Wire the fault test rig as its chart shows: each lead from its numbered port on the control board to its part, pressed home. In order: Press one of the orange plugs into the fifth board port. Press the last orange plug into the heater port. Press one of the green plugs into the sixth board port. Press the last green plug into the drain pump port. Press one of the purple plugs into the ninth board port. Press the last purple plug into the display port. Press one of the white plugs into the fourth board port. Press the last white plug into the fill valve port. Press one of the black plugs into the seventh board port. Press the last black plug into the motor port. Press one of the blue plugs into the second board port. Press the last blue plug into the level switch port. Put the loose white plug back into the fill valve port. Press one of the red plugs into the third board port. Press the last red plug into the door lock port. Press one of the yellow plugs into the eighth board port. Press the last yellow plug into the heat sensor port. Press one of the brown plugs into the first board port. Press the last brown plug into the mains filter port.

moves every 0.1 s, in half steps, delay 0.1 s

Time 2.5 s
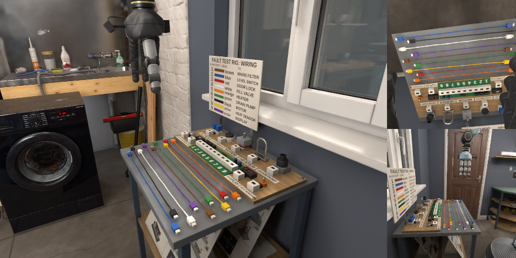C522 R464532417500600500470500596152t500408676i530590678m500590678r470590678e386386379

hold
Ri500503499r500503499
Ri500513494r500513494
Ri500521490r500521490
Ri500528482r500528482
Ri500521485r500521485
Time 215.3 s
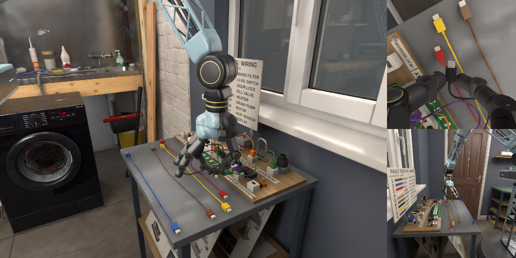C522 R515594400499600500400499508012t500480676i530605671m500515678r470614666e449438433

R599510484501524498500e536564495
R585514486501518498500e534558488
R563518489
R536514492
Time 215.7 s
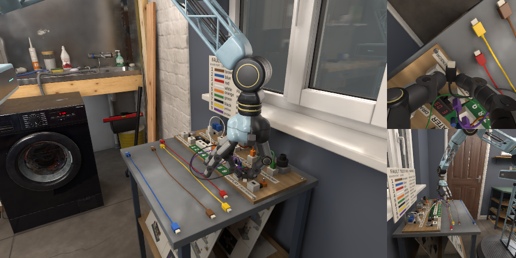C522 R534597396499600500403499523012t500480676i530605671m500515678r470614666e457451431

R515508496
R503502500500500497500
hold
hold
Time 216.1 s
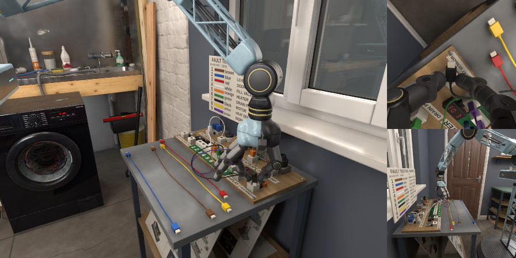C522 R537598396500600500403500523012t500480676i530605671m500515678r470614666e457452430

R500500500
R500502500
R500512500
R501524498
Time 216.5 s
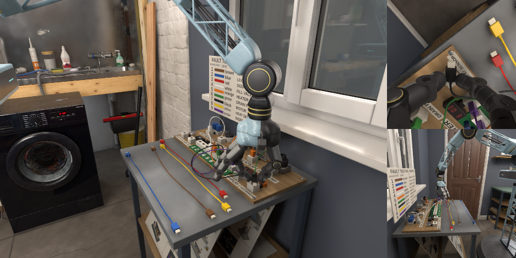C522 R537599396500600500403500523012t500480676i530605671m500515678r470614666e458453430

R503526500
R502522501
R500518500
R498518499
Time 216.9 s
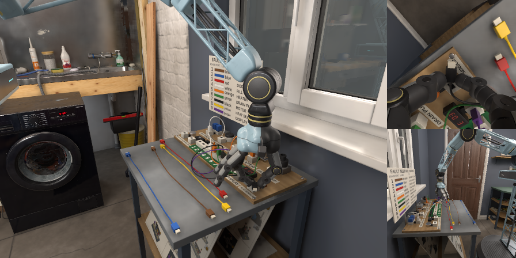C522 R537603396500600500403500524011t500480676i530605671m500515678r470614666e459456430

R500518500
R499504502
R499486502503498500500
R498474503504496501500
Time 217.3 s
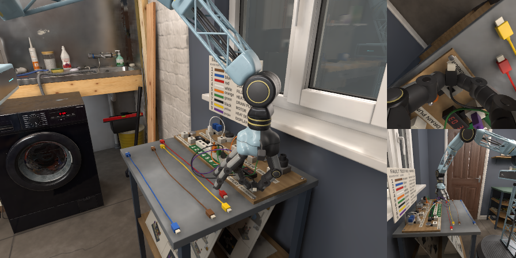C522 R537604396500600501403500523012t500480676i530605671m500516678r470614666e459457429

R498474506510490500500
R494484511514482501500
R493492512520478503500
R492496517523476502500
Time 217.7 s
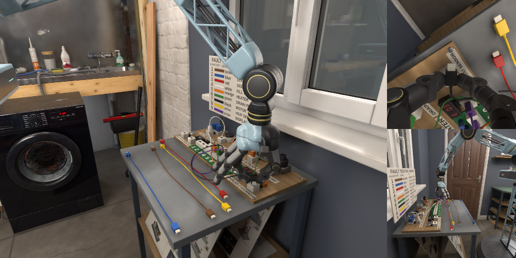C522 R536600398499599510401498512012t500480676i530605671m500516678r470614666e460451423

R492498517526474502500
R494498518526474502500
R494498518526474502500
R494498518526474502500
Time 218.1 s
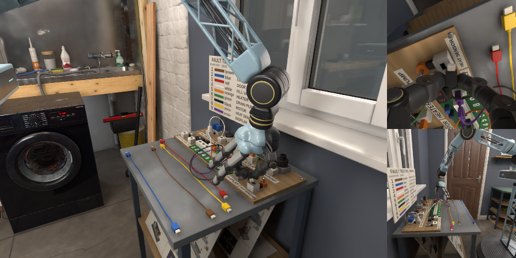C522 R535600403494596527400496492012t500480676i530605671m500516678r470614666e464450410

R492498517526474502500
R494500515526476502500
R496506515529478502500
R495514514528480503500e522534437
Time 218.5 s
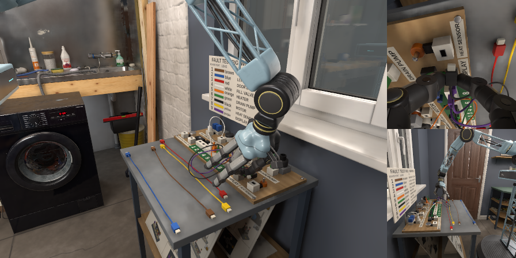C522 R534600406488591540403498476012t500480676i530605671m500516678r470614666e466451402

R498524506525488504500
R500528500519496504500
R501520496509500502500
R503506492498500499500
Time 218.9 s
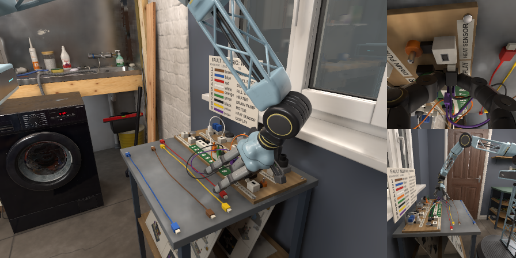C522 R533604407483583552405500468012t500480676i530605671m500516678r470614666e471460390

R503494492492500497500
R502490491488500496500
R503488490485500496500
R503486492484500495500
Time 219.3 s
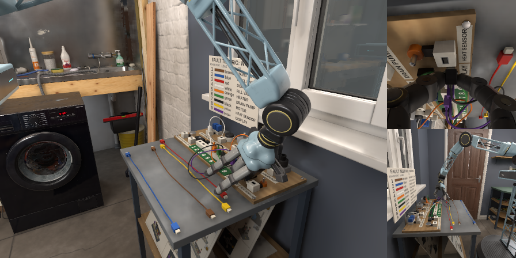C522 R534603405485587546405500468012t500480676i530605671m500516678r470614666e470457394

R503488492485500496500
R503490490486500495500
R504492488485500494500
R504492488484500495500
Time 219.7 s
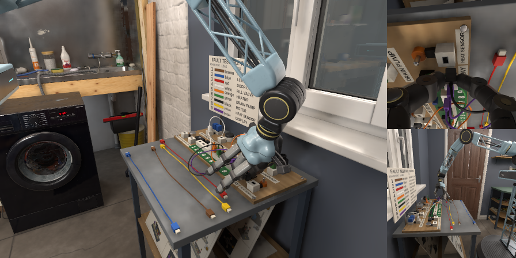C522 R535601403488592537405501468012t500480676i530605671m500516678r470614666e467453400

R502496494490500497500
hold
hold
hold
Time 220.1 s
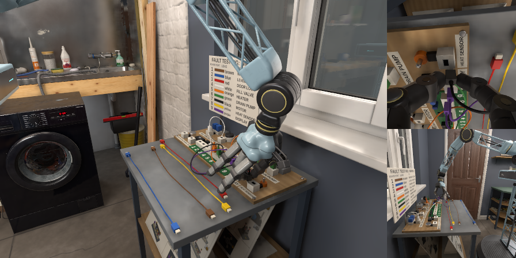C522 R535601402489594533405500468012t500480676i530605671m500516678r470614666e466452403

hold
hold
R498496499t500509497i500502499m500487495r500501499
R499474502500504500500t500516493i500501500m500476489
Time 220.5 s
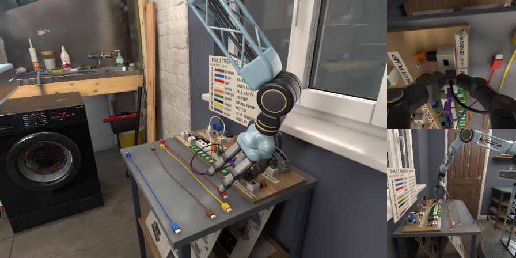C522 R535601402489594533405500468012t500480676i530605671m500516678r470614666e466452403

R500446507500508500500t500521490i500497502m500468483r500498501
R501418516500518500500t500521490i500494503r500494504
R499408524500526503500i500494503r500492505
R500416537500534503500t500520491i500494503r500492505
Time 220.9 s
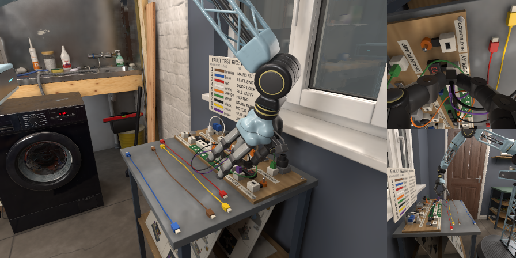C522 R535585405493594534402500480009t500482675i530601673m500515677r470609669e461440406

R499438549500536503500i500494503r500493504
R499466559499538502500r500493504e469462532
R499482564500538500500e474474535
R500492567502538501500i500498501r500495502e476484542
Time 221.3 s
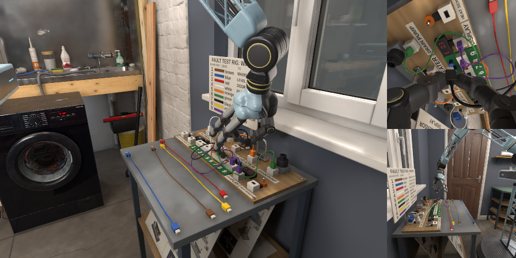C522 R535576417502594535400499508009t500482675i530596676m500515677r470601674e454431413

R499498569502538501500e477488545
R500500570500538500500r500497501
R500500570500538500500r500496502
R500498570500540500500
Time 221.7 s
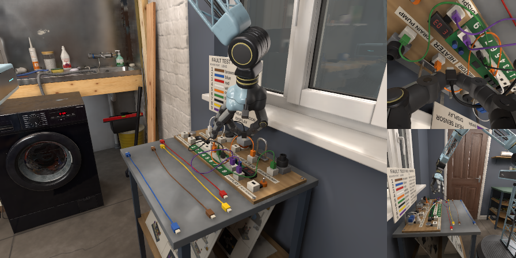C522 R535576431511594534406498535009t500482675i530595676m500515677r470597675e448429423

R500500570500540500500
R499500569500538500500
R500500570500538500500
R500500570502538501500
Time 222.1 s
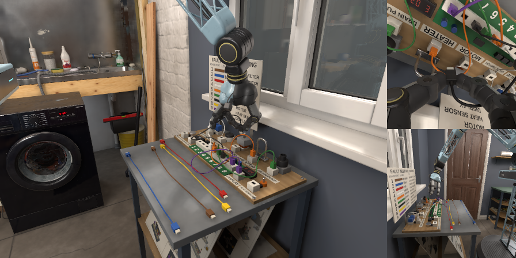C522 R536576446519594530420497561009t500482675i530595676m500515677r470594677e442429435

R500504570500538500500
R500516567500538500500
R501534563500538500500
R501562548500534500500
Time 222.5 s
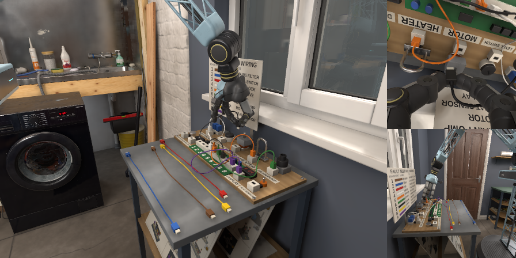C522 R536580460525594524441496580009t500482675i530595676m500515677r470594677e436434448

R502582534500528500500
R500578520500520500500
R500560510500514500500e513540512
R499530504
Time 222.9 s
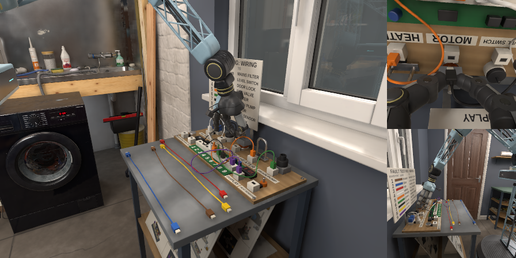C522 R536594465528594520454495589009t500482675i530595676m500515677r470594677e437444455

R500510500
hold
hold
R503504500501500506500
R504510498500498510500
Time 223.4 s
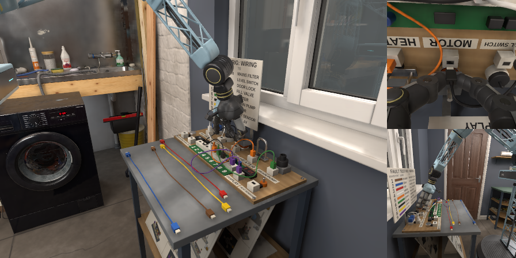C522 R536596465528594519455495589009t500482675i530595676m500515677r470594677e438447456

R501514498500498510500
R501516498
R501518498
R500520500
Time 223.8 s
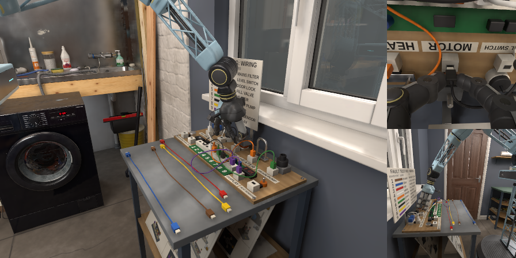C522 R537599465523595520455493589009t500482675i530595676m500515677r470594677e440451456

R498522499
R498526499
hold
hold
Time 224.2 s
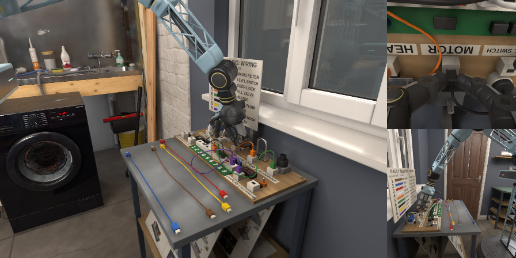C522 R537602465523595520455492589009t500482675i530595676m500515677r470594677e441453456

hold
R500504500t500517493i500499500m500471487
R500498500t500515494m500476489
R500498500t500510496i500507496m500483492r500508496
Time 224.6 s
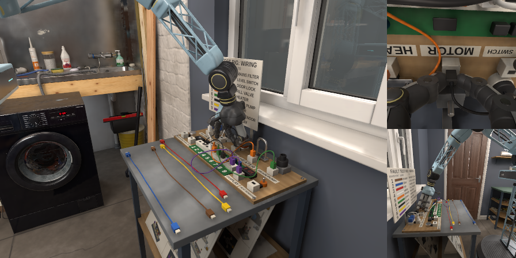C522 R537602465523595520455492589009t500482675i530594676m500515677r470594677e441453456

Rt500501499i500517491m500496498r500517491
Rt500495501i500523486m500506501r500527482
Rt500494501i500522485m500507501r500522485
Rt500494501i500517488m500507501r500514489
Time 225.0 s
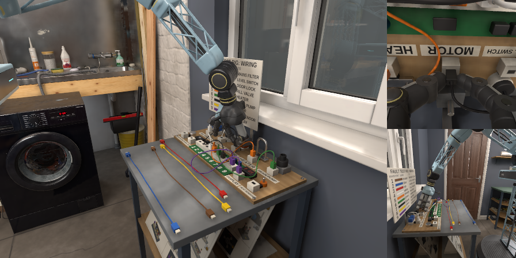C522 R537602465523595520455492589013t500480675i530608669m500517678r470609669e441453456

Ri500509493m500504500r500507494
Rt500498500i500505496m500501500
R498496499
R496478495i500501499
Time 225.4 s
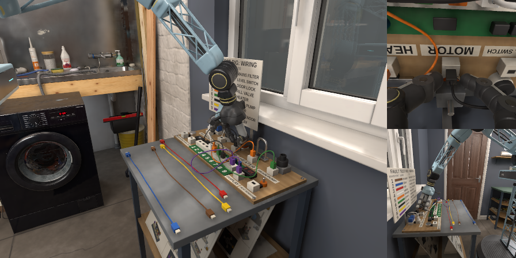C522 R537602465523595520455493589024t500475676i530624658m500523678r470624658e441453456

R494460488
R496454472
R503462452
R511472428
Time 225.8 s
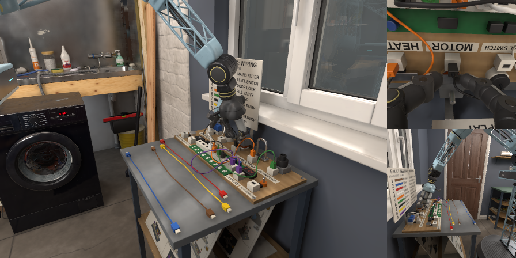C522 R536594461523595520455493589023t500476676i530624657m500522678r470624657e439445453

R516476412
R518478406e526474445
R517480410
R514484428
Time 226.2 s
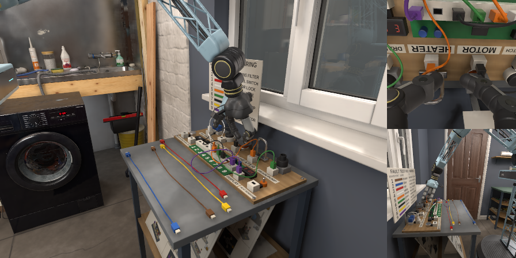C522 R539589443523595520455493589023t500476676i530625657m500522678r470624657e444440443

R511488448500500500500
R505492474
hold
hold
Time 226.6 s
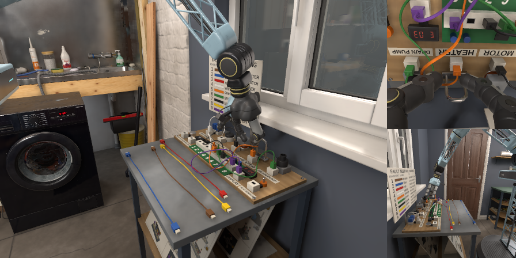C522 R541587434523595520455492589023t500476676i530625657m500522678r470624657e446439439

hold
R500474500
R498446499t500501500m500498500
R490426503500496500500t500502500i500499501m500496499r500499501
